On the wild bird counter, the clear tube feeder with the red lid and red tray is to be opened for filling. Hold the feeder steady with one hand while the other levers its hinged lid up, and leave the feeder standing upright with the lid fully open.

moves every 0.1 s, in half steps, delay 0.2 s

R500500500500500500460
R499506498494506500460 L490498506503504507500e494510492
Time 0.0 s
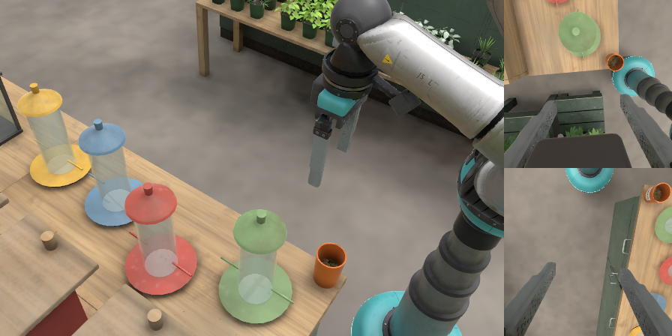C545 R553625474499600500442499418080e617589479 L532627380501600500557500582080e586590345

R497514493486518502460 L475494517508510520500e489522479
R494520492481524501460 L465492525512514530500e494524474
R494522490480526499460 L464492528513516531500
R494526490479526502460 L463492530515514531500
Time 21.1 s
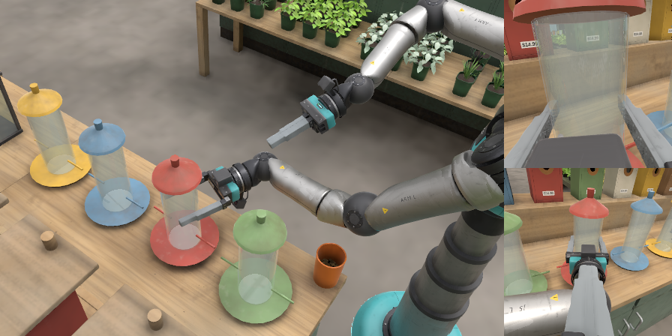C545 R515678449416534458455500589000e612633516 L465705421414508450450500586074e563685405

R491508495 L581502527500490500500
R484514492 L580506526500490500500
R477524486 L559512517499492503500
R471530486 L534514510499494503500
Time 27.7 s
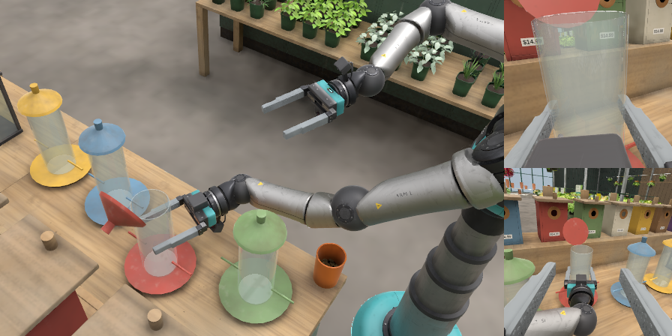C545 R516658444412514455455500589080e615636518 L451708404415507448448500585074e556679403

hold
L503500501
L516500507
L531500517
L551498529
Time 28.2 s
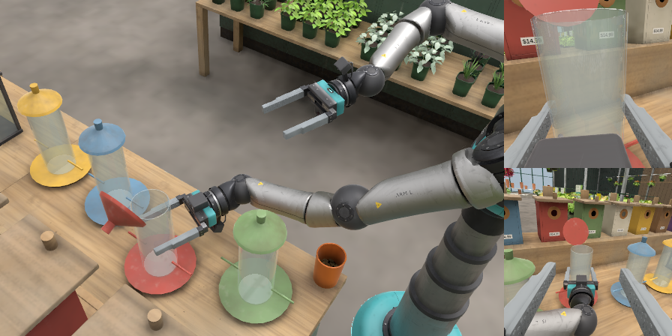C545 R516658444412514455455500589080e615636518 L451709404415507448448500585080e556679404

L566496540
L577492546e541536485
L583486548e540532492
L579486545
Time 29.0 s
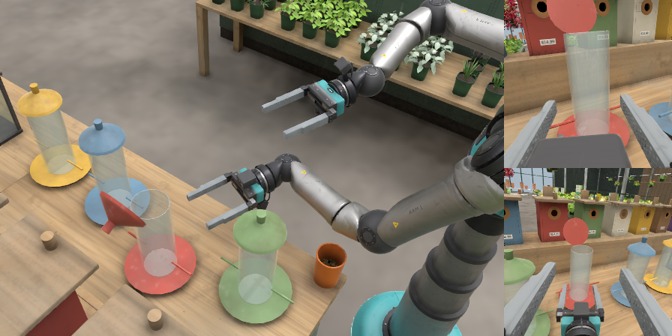C545 R516658444412514455455500589080e615636518 L479705421415507449448500586080e572693400

hold
hold
hold
hold
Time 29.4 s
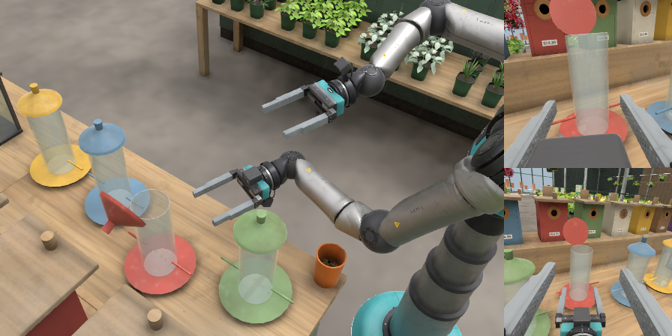C545 R516658444412514455455500589080e615636518 L480705422415507448448500585080e572693400

hold
hold
hold
hold
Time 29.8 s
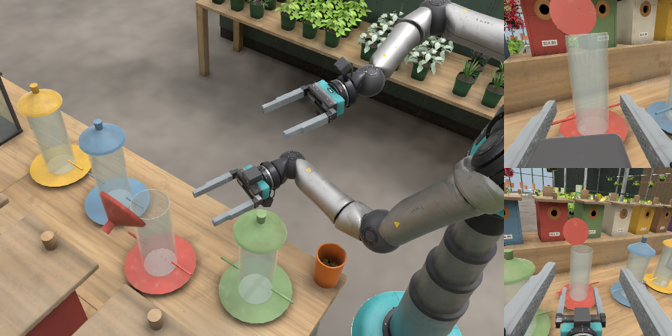C545 R516658444412514455455500589080e615636518 L480705422415507448448500585080e572693400

hold
hold
hold
hold
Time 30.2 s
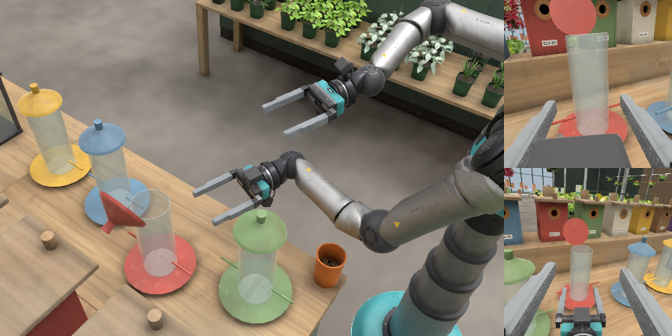C545 R516658444412514455455500589080e615636518 L480705422415507448448500585080e572693400

done
